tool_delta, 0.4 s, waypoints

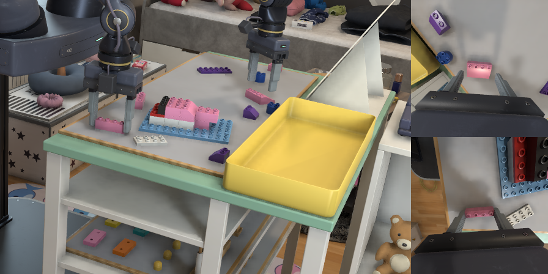R -137 519 1332, 0 100 0, 97 0 -24, 64. L 202 488 1652, 0 100 0, -56 0 83, 74. Base. Camera 545, 4 37 93, 99 -12 0

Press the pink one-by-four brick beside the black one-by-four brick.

R500501495500501499489 L499500499500500501500 B500500500
